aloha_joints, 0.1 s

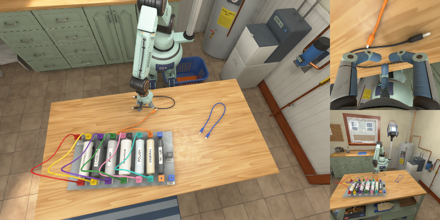R joints 25 33 108 10 41 113, 402 -175 58, -8 12 -99, -83 -56 0, 20, tips 0 -18 132, 16 9 133, -16 9 133. Torso joints 304. Base. Camera 884 -197 937, -42 12 -90, 19 98 4
[0.442, 0.574, 1.890, 0.181, 0.720, 1.966, 0.14, 0.000, -0.018, 0.132, 0.016, 0.009, 0.133, -0.016, 0.009, 0.133, 0.304, 0.000, 0.000, 0.000]

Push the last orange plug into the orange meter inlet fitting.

[0.425, 0.592, 1.868, 0.182, 0.723, 1.983, 0.17, 0.000, -0.021, 0.132, 0.018, 0.011, 0.132, -0.018, 0.011, 0.133, 0.304, 0.000, 0.000, 0.000]
